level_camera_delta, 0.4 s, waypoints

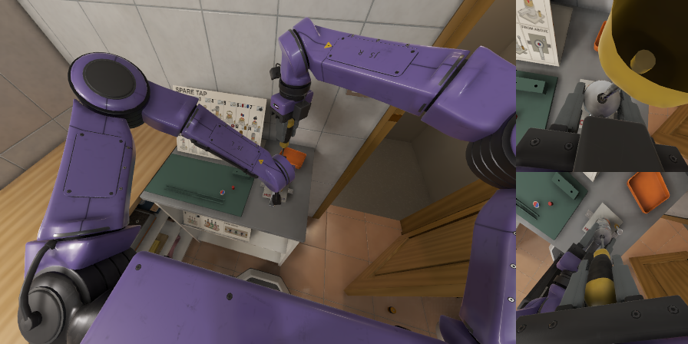R 80 340 379, 0 100 0, 81 0 58, 30. L 80 504 378, 17 75 64, 96 1 -27, 47. Base. Head 14 54. Camera 655, 0 81 58, 100 0 0

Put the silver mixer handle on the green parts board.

R501500500500633500490 L500499500500501500489 B500500500 E499500
